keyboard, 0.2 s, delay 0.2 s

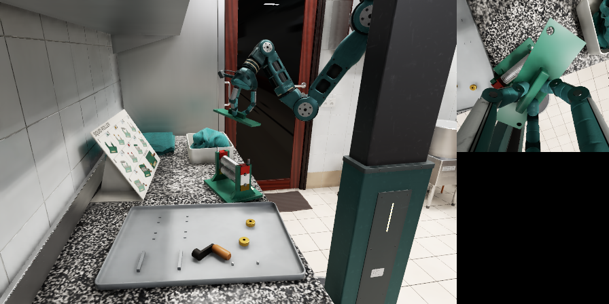R 36 209 1059, -21 98 4, 65 11 76, 19, tips 0 -14 155, 17 10 153, -17 10 152. Base. Camera 1358, 0 33 94, 100 -1 0

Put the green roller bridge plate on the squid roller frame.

> x15 B -12 0 0.0
